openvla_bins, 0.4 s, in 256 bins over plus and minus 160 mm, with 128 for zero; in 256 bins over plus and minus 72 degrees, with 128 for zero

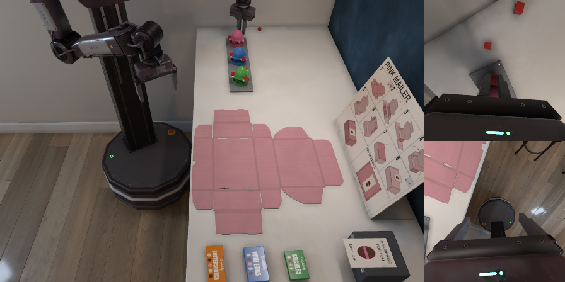R -180 -166 1094, 0 66 75, -86 38 -33, 110. L 144 -538 1583, 0 66 75, 87 37 -33, 15. Base. Camera 1698, -1 -66 -75

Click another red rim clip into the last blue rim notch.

128 128 128 128 128 128 255 129 126 127 128 128 128 69 128 128 128
